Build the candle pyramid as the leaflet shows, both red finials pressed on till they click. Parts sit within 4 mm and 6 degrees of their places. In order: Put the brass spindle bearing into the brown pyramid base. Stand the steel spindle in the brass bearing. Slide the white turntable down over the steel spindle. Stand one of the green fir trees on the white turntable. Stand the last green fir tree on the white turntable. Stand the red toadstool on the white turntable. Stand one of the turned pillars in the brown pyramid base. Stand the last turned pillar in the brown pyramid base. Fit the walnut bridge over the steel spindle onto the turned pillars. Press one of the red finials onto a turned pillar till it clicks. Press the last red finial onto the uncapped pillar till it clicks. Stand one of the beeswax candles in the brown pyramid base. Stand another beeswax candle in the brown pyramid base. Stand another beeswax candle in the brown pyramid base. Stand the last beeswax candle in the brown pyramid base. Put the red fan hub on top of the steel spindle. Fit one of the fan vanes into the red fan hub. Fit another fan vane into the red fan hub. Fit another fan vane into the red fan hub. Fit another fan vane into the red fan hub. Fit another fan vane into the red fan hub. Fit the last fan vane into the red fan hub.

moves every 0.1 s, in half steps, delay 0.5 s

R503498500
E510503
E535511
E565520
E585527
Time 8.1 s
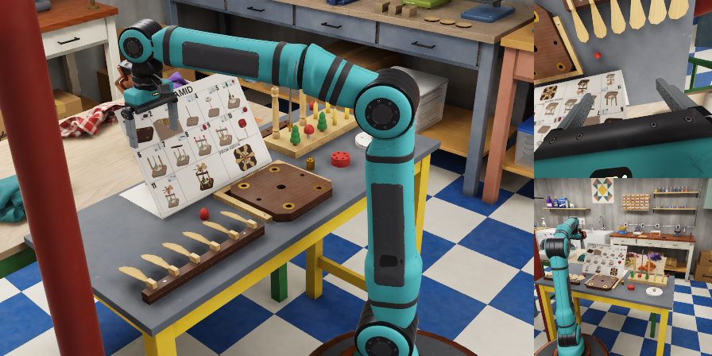C529 R428662597500600500434500425110

E584526
E561519
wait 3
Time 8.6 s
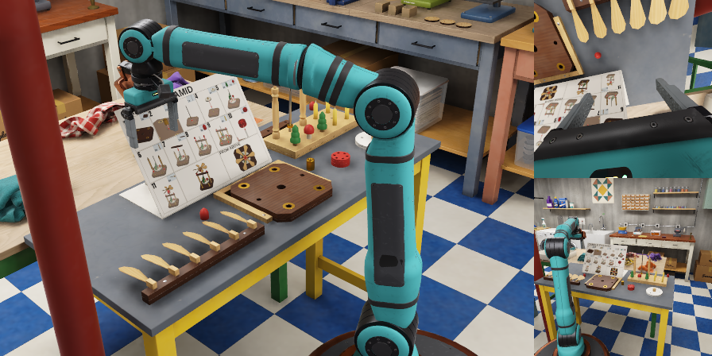C529 R428662597500600500434500425110

hold
hold
hold
hold
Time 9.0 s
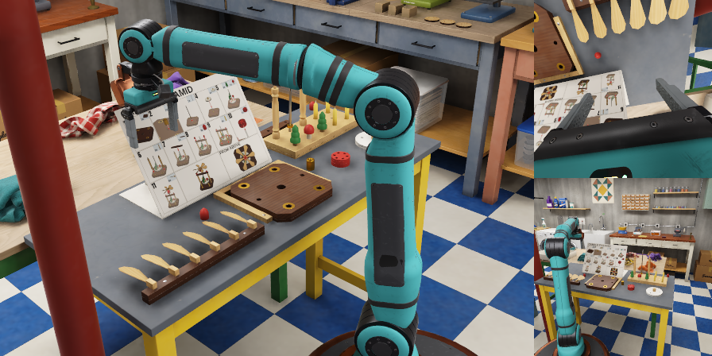C529 R428662597500600500434500425110

R500496500
R497496500 B498499500
R493498501 B496498500
R491498502 B495497499
R487498503 B494497499
R483498505 B492496499
R480496502 B490495499
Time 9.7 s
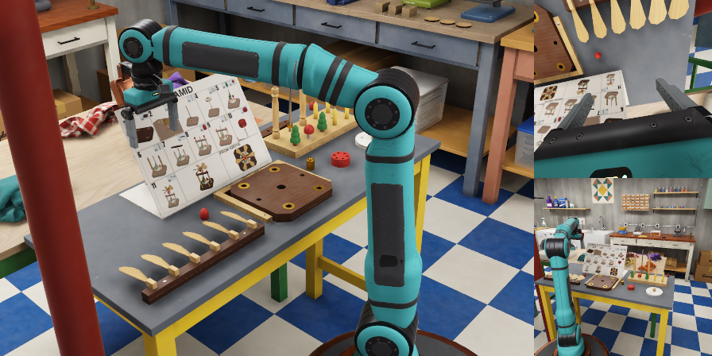C529 R428662597500600500434500425110

R479496503 B489494499
R473498505 B488494499
R468498507 B487494499
R467498505500498500500 B486493499
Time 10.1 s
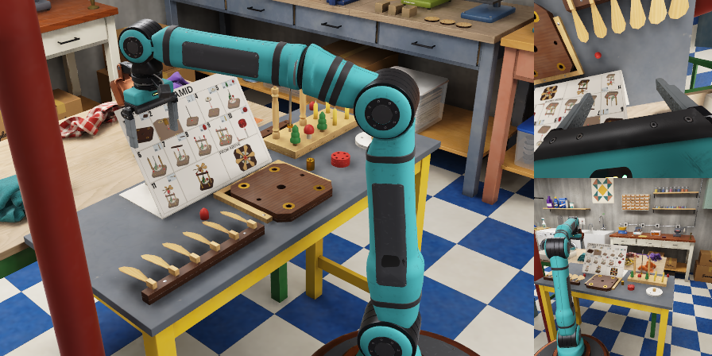C529 R428662597500600500434500425110

R467496505 B486492499
R466498506 B485492499
R466498506 B485492499
R464498505 B485493499
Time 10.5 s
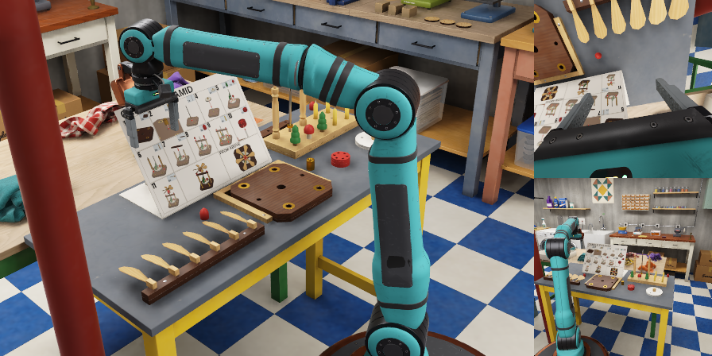C529 R428662597500600500433500425110

R464498505 B485493498
R463498506 B485492498
R466496506 B485492499
R468496507 B486493499
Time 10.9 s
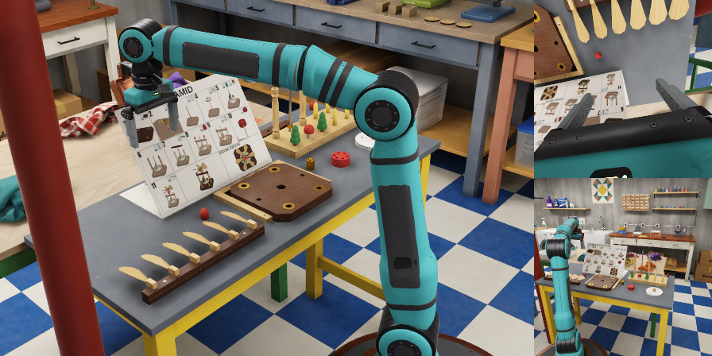C529 R428662597501600500434500425110

R469498504 B487493499
R470500505 B488493499
R473498506500498500500 B488494499
R477496504 B489495499
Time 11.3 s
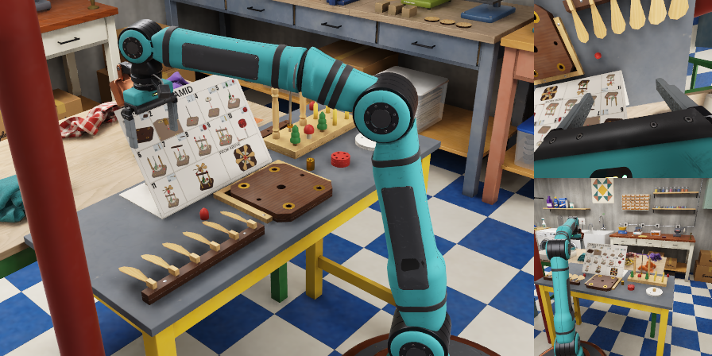C529 R428662597501600500434500425110

R479496503 B491496499
R484496503 B493496499
R487498503 B494497499
R491498502 B495497500
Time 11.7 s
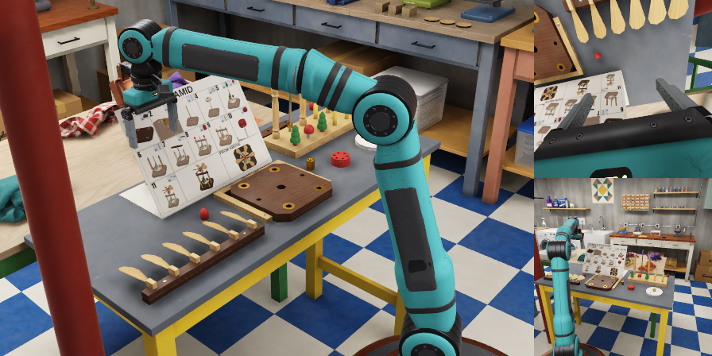C529 R428662597501600500433500425110

R496498501 B497498500
R499498501
hold
hold
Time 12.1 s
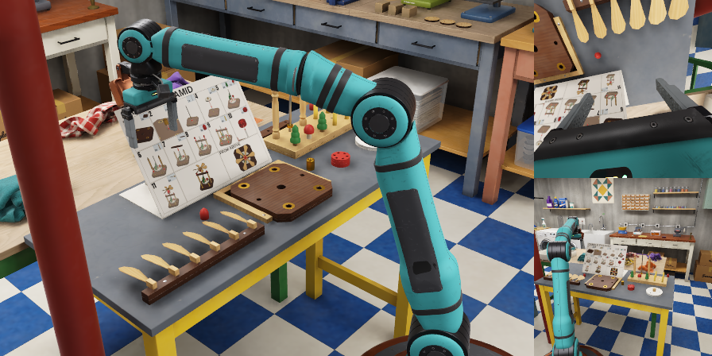C529 R428662597501600500434501425110

hold
R522504513500498500497
R542514530
R568526550500496500494
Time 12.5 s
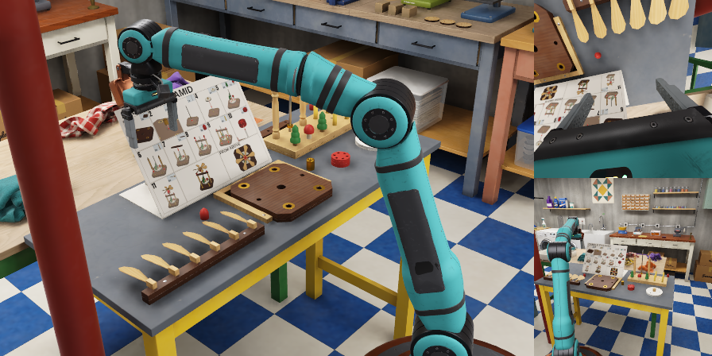C529 R428662597501600500434501425110

R582532561500494500489
R593536568500494500500
R596536571500494500494
R597536570501494502500
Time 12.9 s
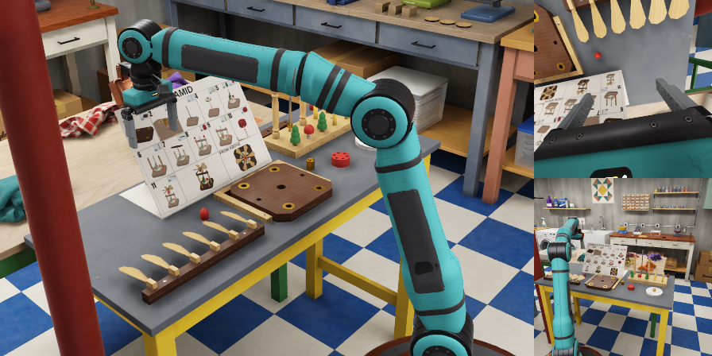C529 R429663598501600500434501425107

R596538571501492502494
R594538571
R595538571500494500495
R596538570500494500500
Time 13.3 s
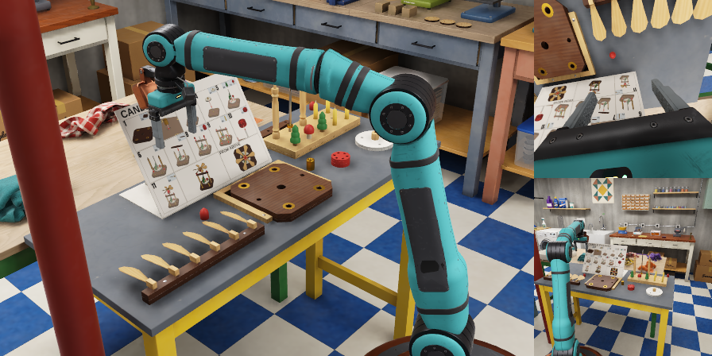C529 R446670611501600500437500422090

R595538571502492499494
R595538569502492499500
R594536571502494499494
R595538571500494500500
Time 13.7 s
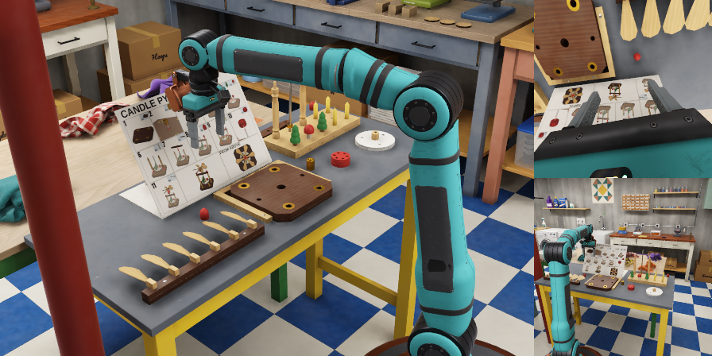C529 R463678624500600499440500420079

R594538572503494501494
R594538570502494499500
R595538569502494499495
R594538570500494500500
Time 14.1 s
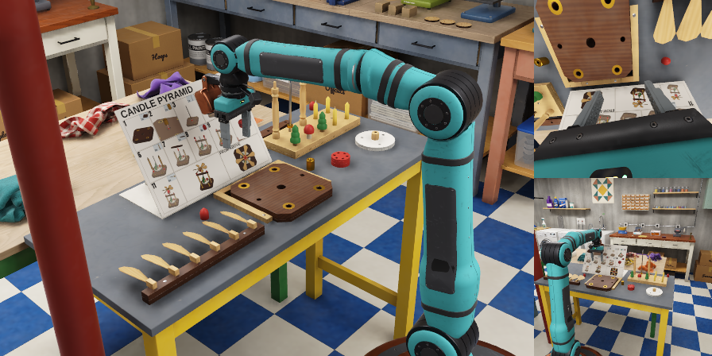C529 R481685638500600499444500417067

R595538570502492499494
R594538569502492499500
R591540567502494499497
R578540559502494499500
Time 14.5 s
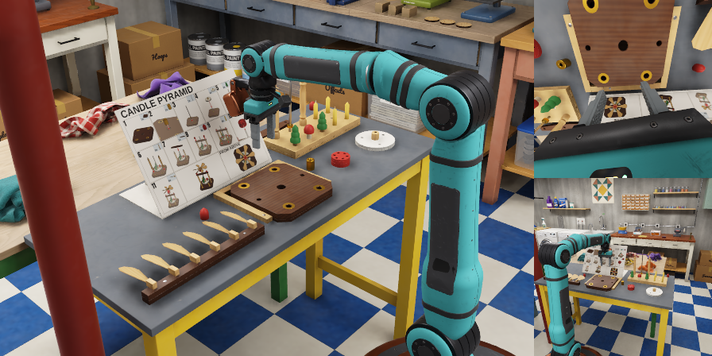C529 R496692649500600500447500415056

R563540547
R542534531502496499500
R526528518
R513520507
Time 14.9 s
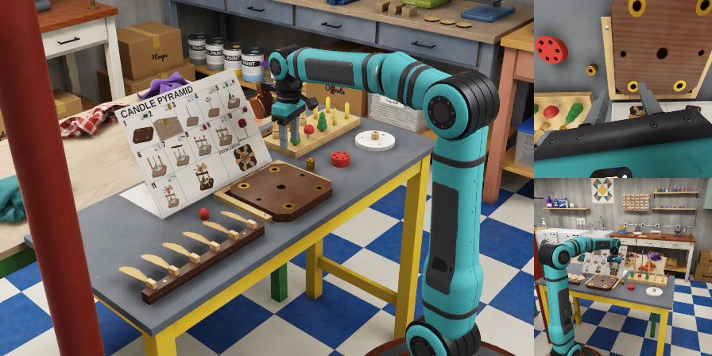C529 R513699662500600499451499413047

R505512502500498500500
R502504499
hold
hold
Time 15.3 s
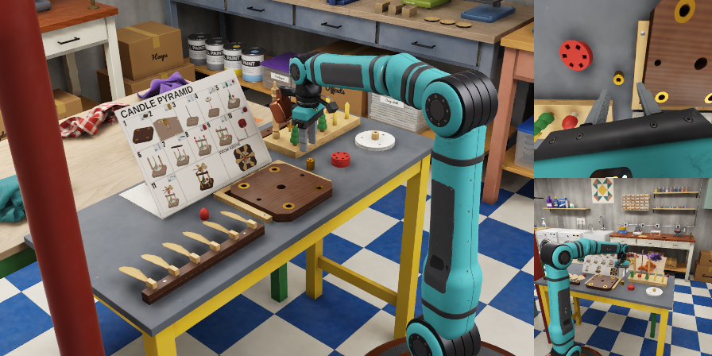C529 R524707670500600500453499412047

hold
hold
hold
R501496497
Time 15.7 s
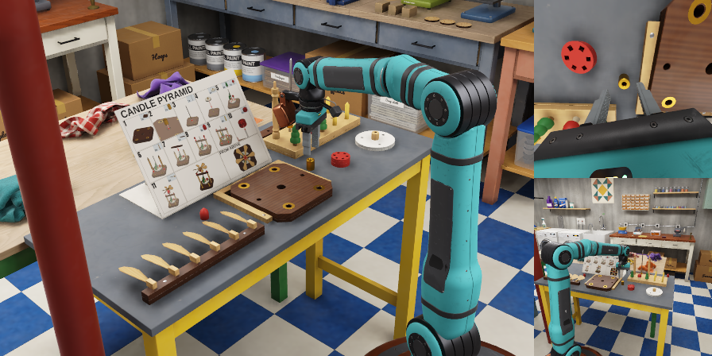C529 R525709671500600499454499411047

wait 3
R500518496
R502538495
R500546496
R501540497
R501526497
R501516497
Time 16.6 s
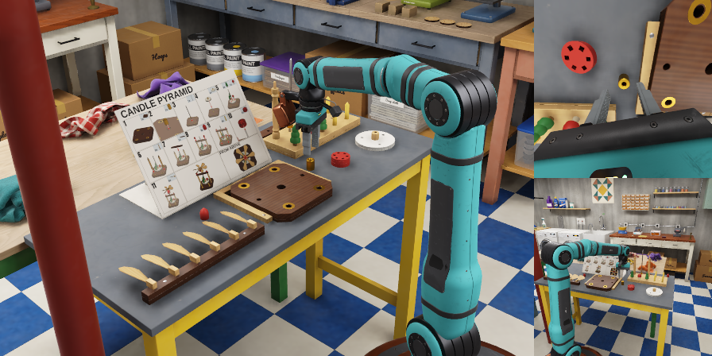C529 R525710671500600500454499411047

R501506497
hold
hold
R501498497502500499460
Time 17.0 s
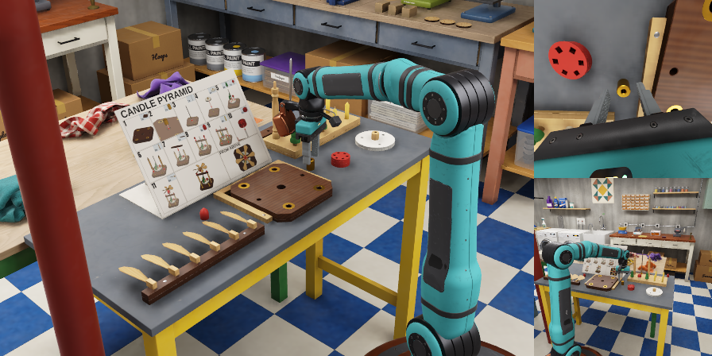C529 R525718671500600499454499411047

R501498497502500499460
R501498497500500500461
hold
R500496500
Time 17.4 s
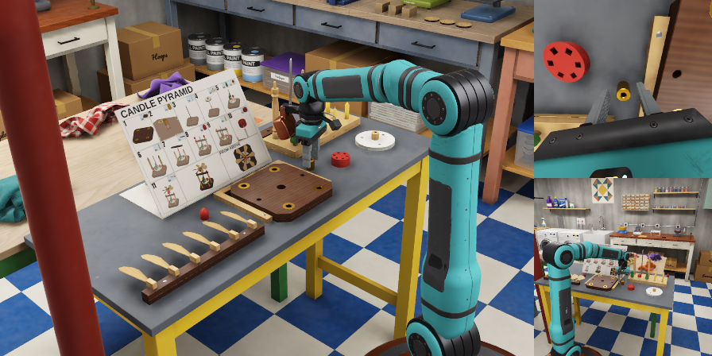C529 R525719671500600499454499411047

hold
R499484498
R501464497
R501446497500502500500
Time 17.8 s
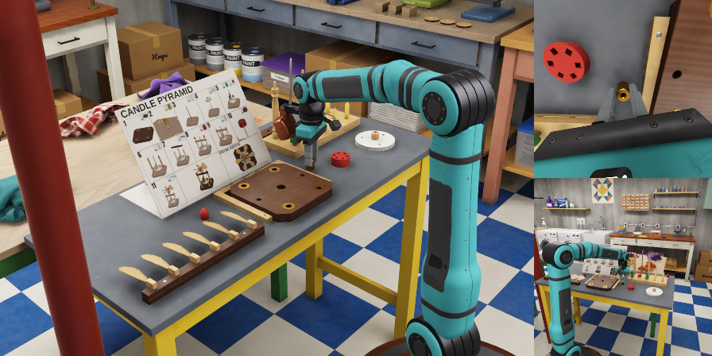C529 R525719670500600499454499411022

R501440497500504500500
R500442496500506500500
R497444490500508500500
R484446470500510500500
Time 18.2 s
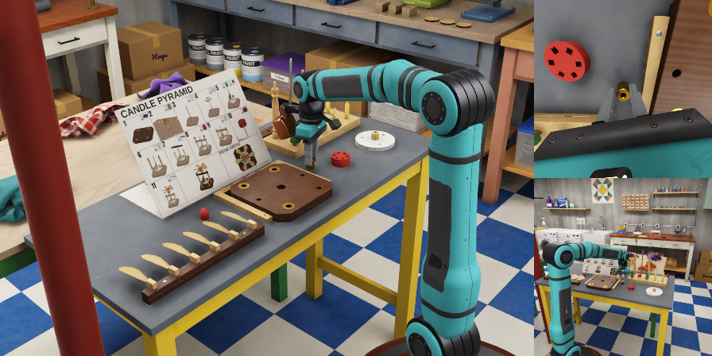C529 R524717671500600500454500411022

R467446441502514499500
R449454414502516499500
R442466397500516500500
R436484391498516501500
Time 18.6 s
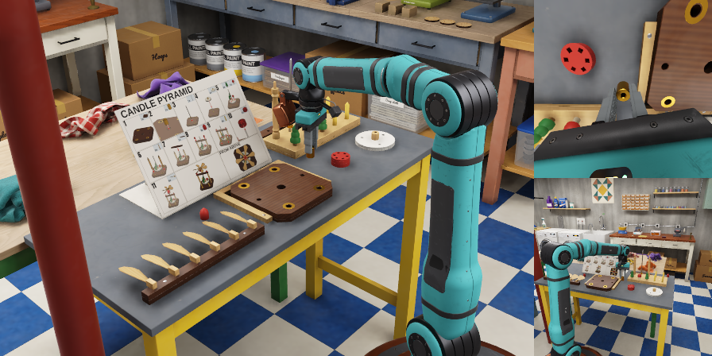C529 R524706670500600500451499413022

R435492389498516501500
R441500395500516500500
R450506409500514500500
R464516434498512501500
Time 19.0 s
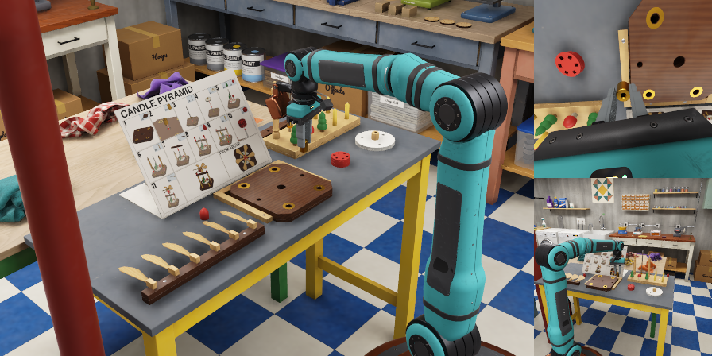C529 R515698655500600500442501418022

R480526464
R492530485498504501500
R499534496
R500528500
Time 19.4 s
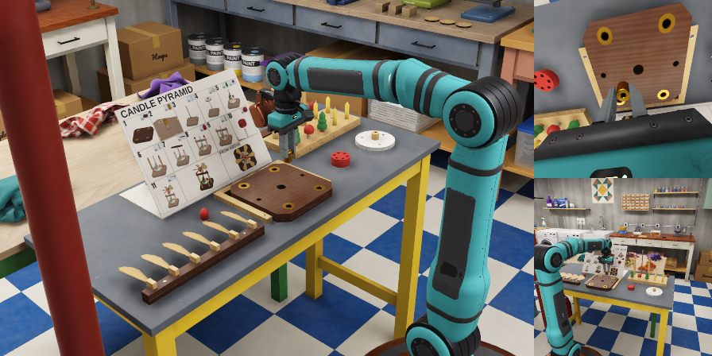C529 R506698638501600501435501424022

R501520499
R501510499
R501504499
hold
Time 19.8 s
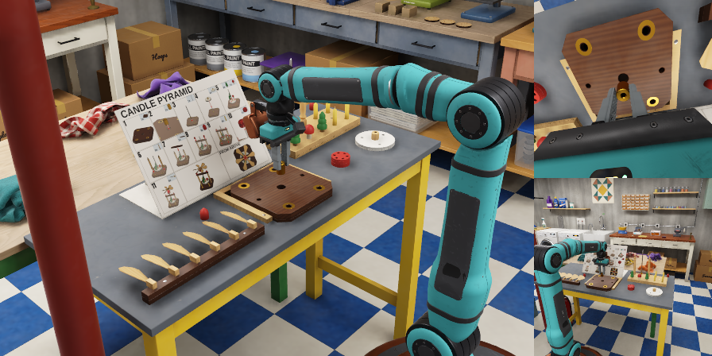C529 R503704634500600500433500426022

hold
hold
R503512497
R504528496
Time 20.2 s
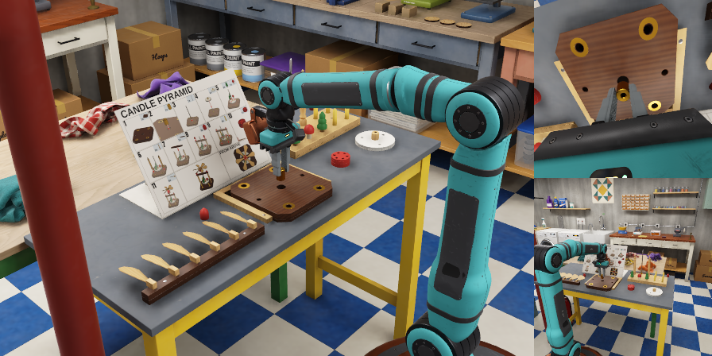C529 R503707634500600500433500426022

R503532497
R503524497
R501518499
R501518499
R501522499
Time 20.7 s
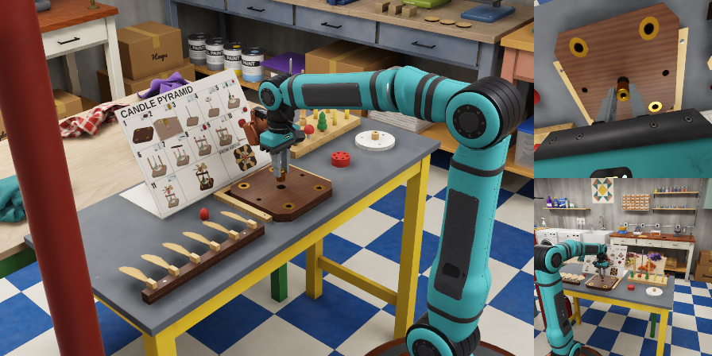C529 R503709634500600500433500426022

R501522499
R501514499
hold
hold
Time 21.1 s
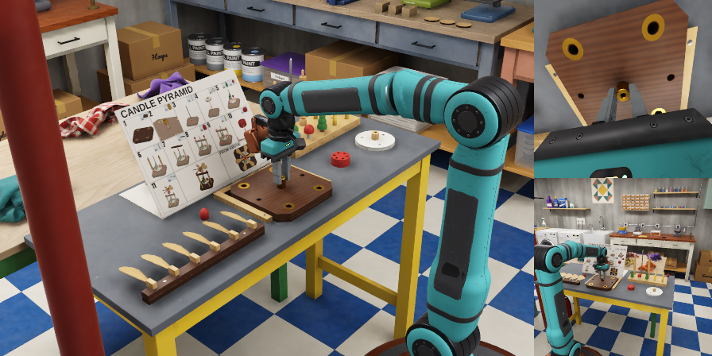C529 R503714633500600500433500426022

R501500499500502500514
hold
hold
hold
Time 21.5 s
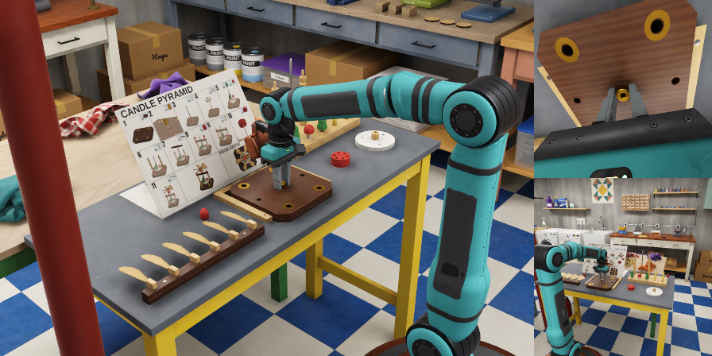C529 R503717633500600500433500426022

R500494497
R500474497
R501454499
R501442499
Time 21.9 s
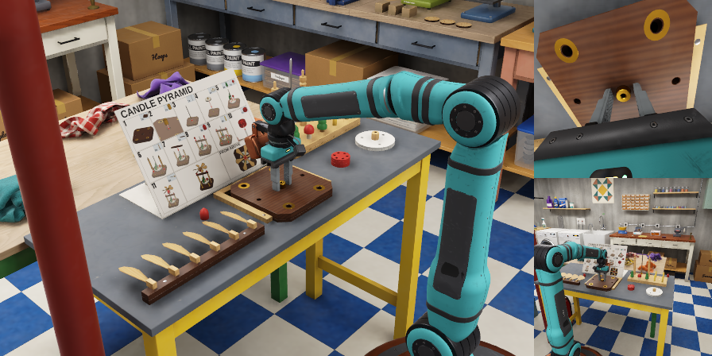C529 R503717633500600500432500427036

R501442501
R501446507
R504448519
R507442546
R510434573
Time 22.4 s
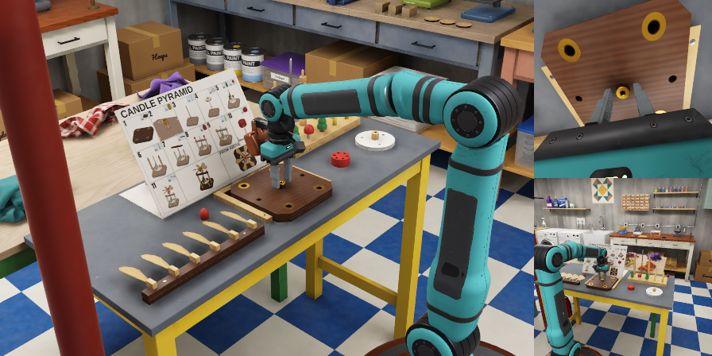C529 R503712633500600500432500427036

R511430594
R510432602
R510434605
R512436607
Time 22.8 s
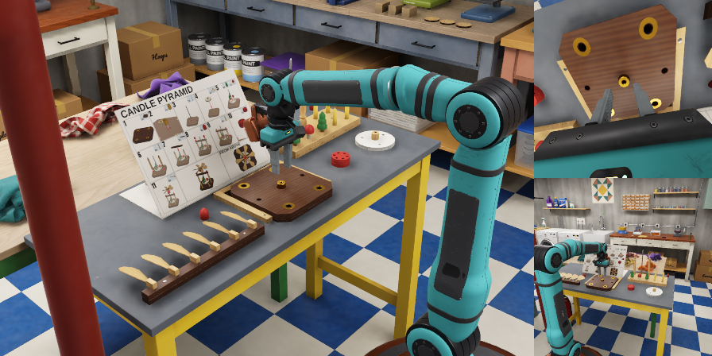C529 R503703635500600500432500427036

R513436608
R514436607
R512436607
R510436605
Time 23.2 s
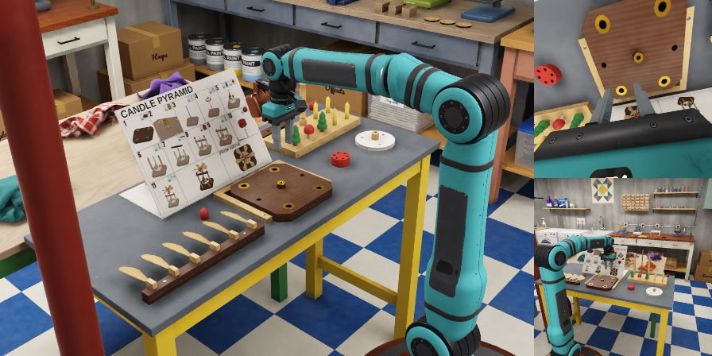C529 R505690653500600500432500427036

R512436607
R512436607500498500500
R512436607
R511436607
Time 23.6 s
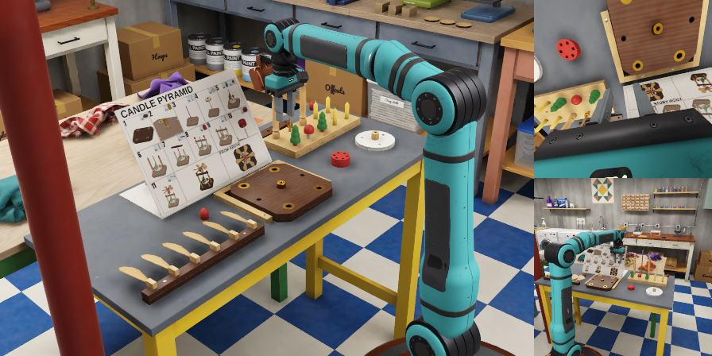C529 R507679672500600500432500427036

R511436604
R511438604501500499497
R510448594
R509462581
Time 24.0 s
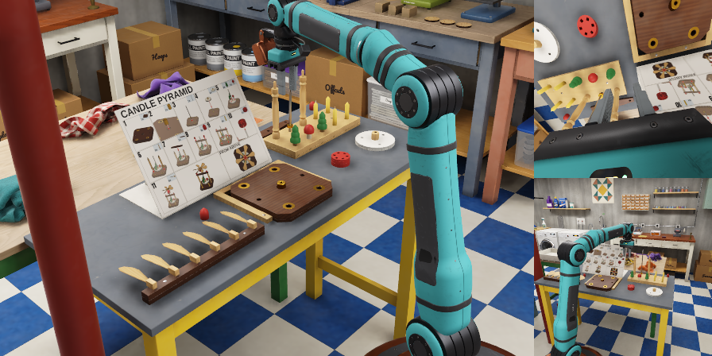C529 R509666695500600499433499426036

R506480557
R504494537
R501504518
R501506507
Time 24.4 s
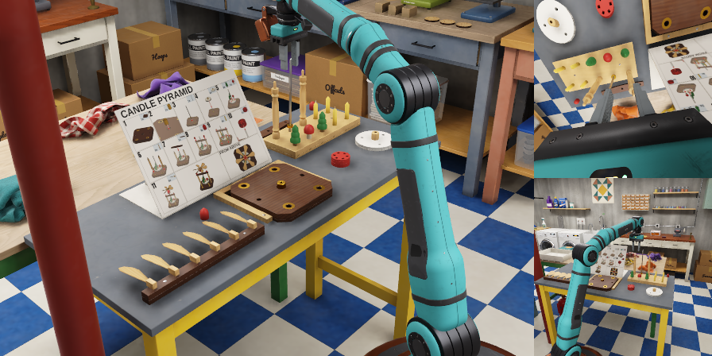C529 R511655714500600499433499426033

R500504500
R500500497
hold
hold
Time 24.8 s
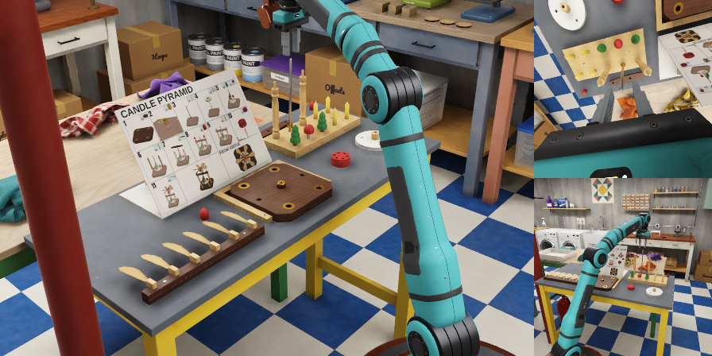C529 R512653723500600500433500426033

R499518496500500503500
R499538496501500504500
R500554494501500504500
R500556494501500504500
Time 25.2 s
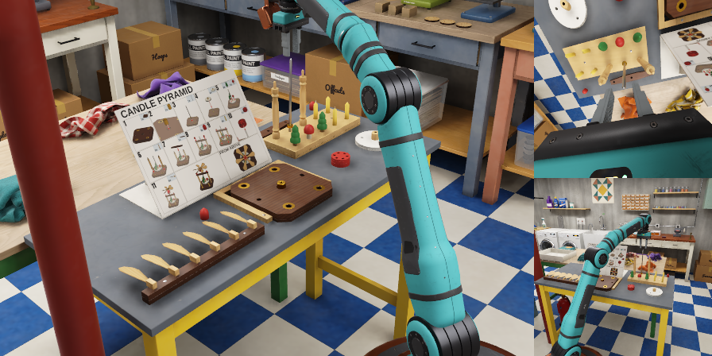C529 R512654724500600500433500426033

R499548496
R500536497
R499522499
R500512497
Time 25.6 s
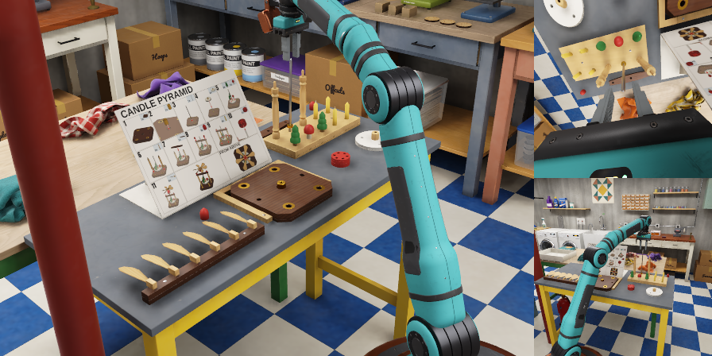C529 R512661723498600500433499426033

hold
hold
hold
R500498497500500500467
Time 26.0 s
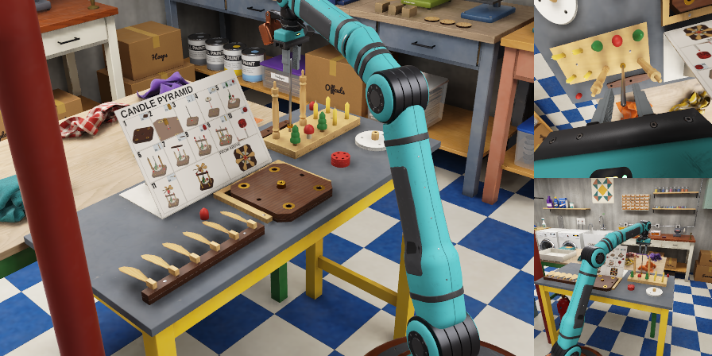C529 R512668724497600500433498426033

hold
hold
R500496497
hold
hold
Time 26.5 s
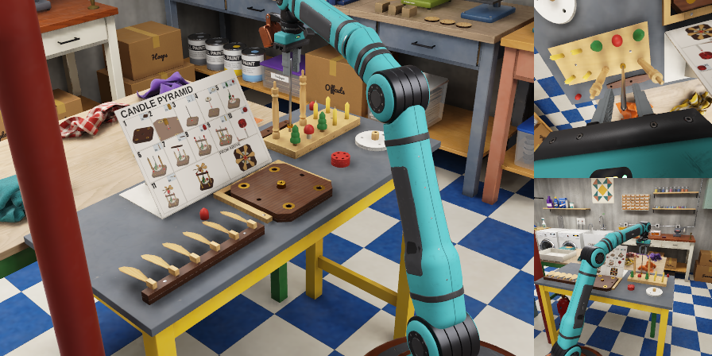C529 R512669723497600500433498426033

R500484497
R500466497
R502444496
R502432496
R502432496
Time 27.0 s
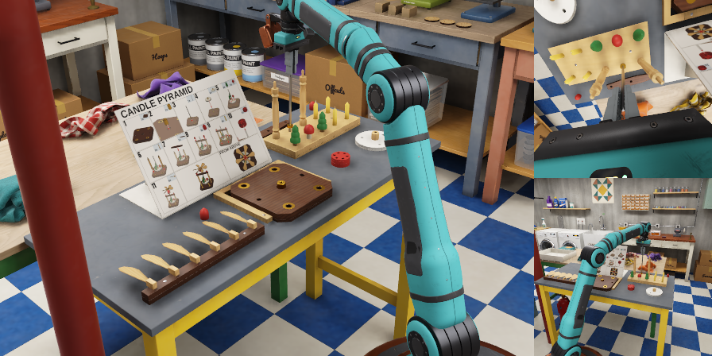C529 R512669724497600500433498426007

R500442494
R497448479
R495444450
R491444416501500499500
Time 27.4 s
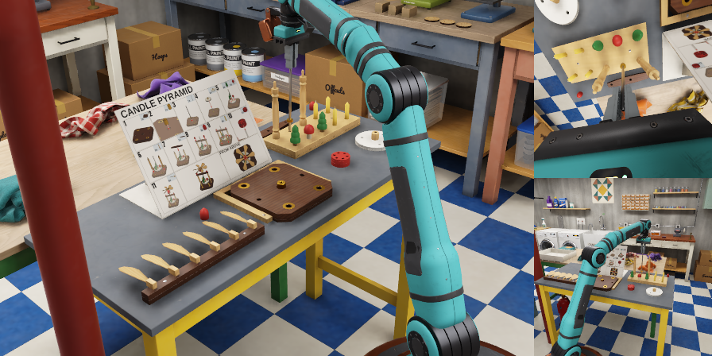C529 R512661723497600500433498426007

R490458388
R488476373
R488490368
R488494368
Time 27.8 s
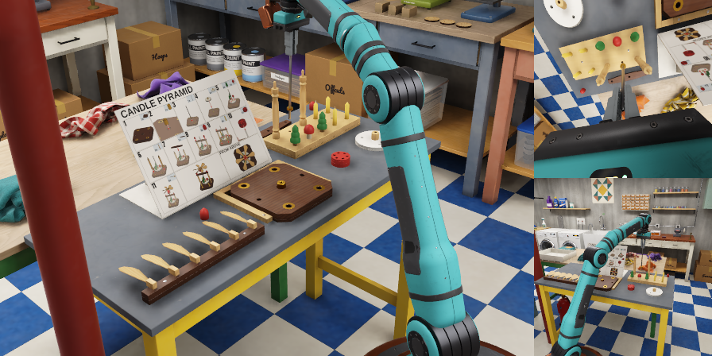C529 R511651720497600500433498426007

R488494368499500499500
R488494368
R486494366
R486494366
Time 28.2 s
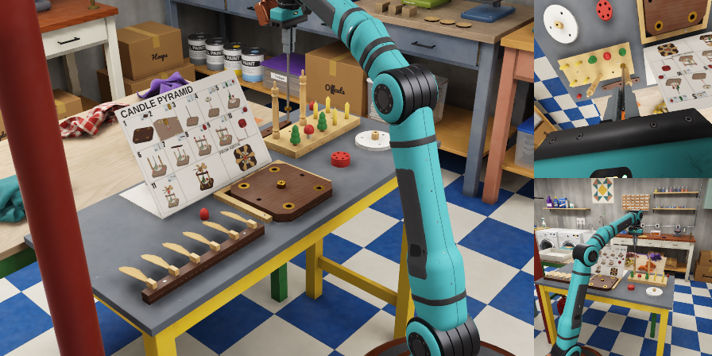C529 R509646699498600501433499426007

R486494366
R488496368500500500500
R488496368
R489500375
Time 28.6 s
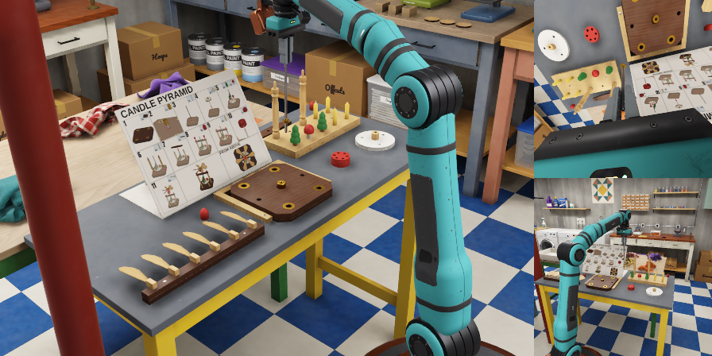C529 R506646672499600500433499426007

R490506388
R493516418
R497524452
R499530482
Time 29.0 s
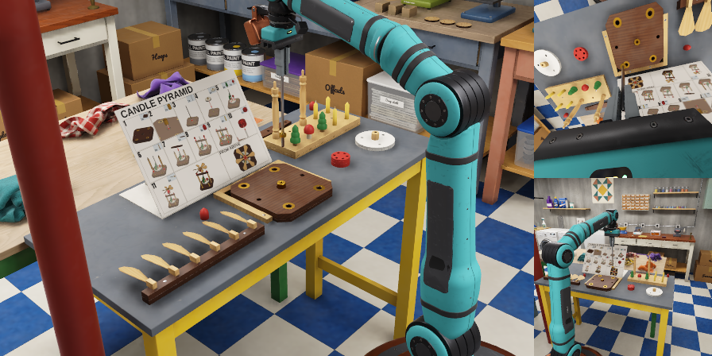C529 R504646651499600501433500426007

R500532494
R501528499
R501522499
R501512499
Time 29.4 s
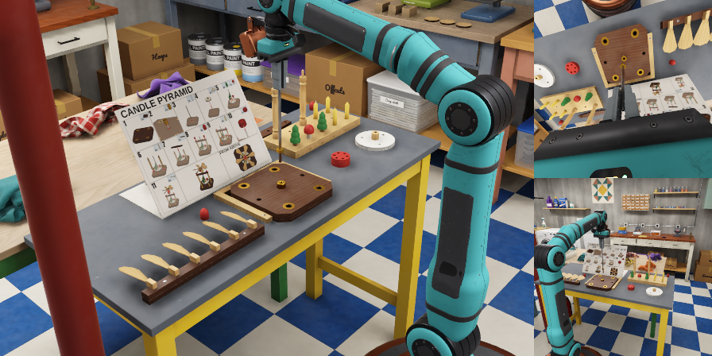C529 R503649634499600500433500426007

hold
hold
hold
R503514497500500497500
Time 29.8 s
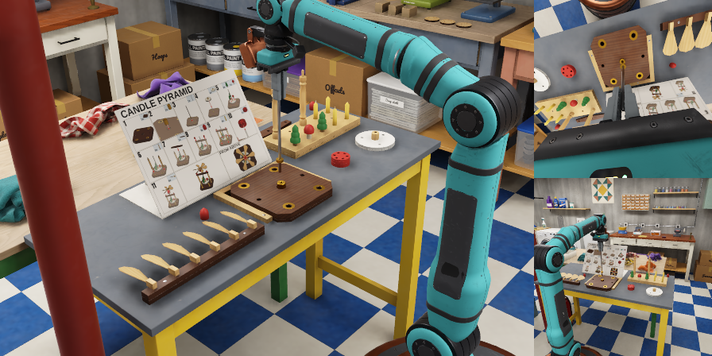C529 R502654634499600500433499426007

R503528497
R503532497
R503524497
R503524497
R501530499
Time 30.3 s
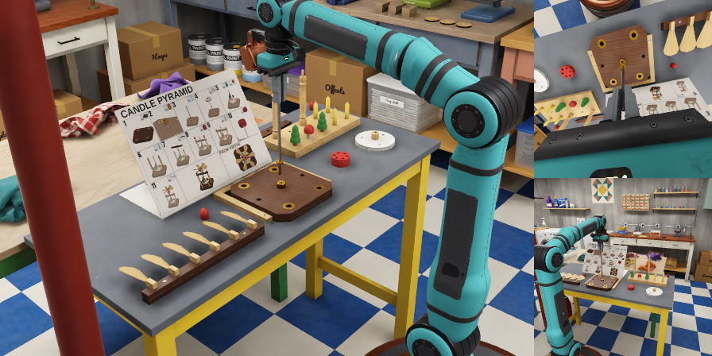C529 R502655634499600500433499426007

R501532499
R501528499
R503516497
hold
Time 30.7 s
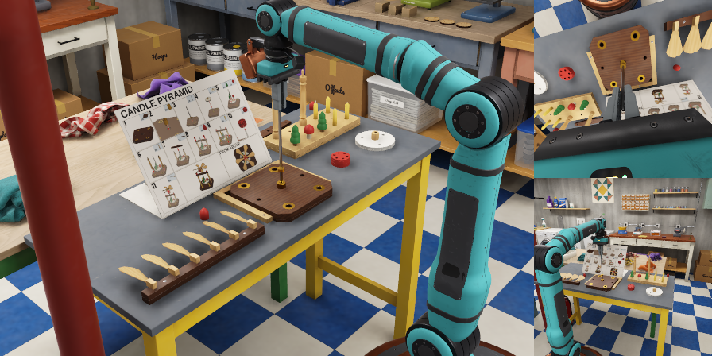C529 R503661634500600500433500426007

R501498499
hold
hold
hold
